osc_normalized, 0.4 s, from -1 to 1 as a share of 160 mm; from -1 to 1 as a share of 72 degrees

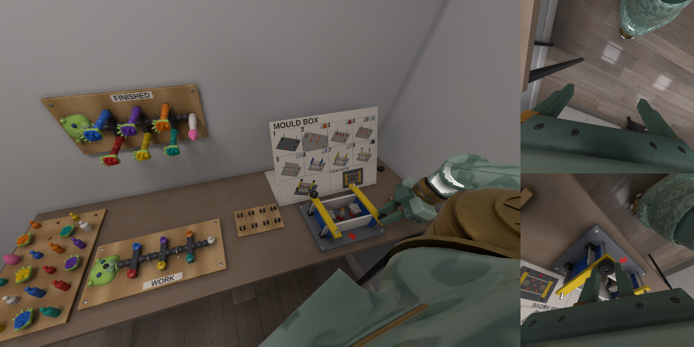R 176 -533 94, 29 24 -93, -64 77 0, 25. L 252 436 130, 2 -2 -100, -99 13 -2, 110. Base. Head -36 44. Camera 131 -48 582, 58 -42 -70, -59 -81 0

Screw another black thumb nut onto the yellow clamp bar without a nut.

[0.000, 0.000, 0.000, 0.000, 0.000, 0.000, 0.33, 0.000, 0.000, 0.000, 0.000, 0.000, 0.000, -1.00, 0.000, 0.000, 0.000, 0.000, 0.000]
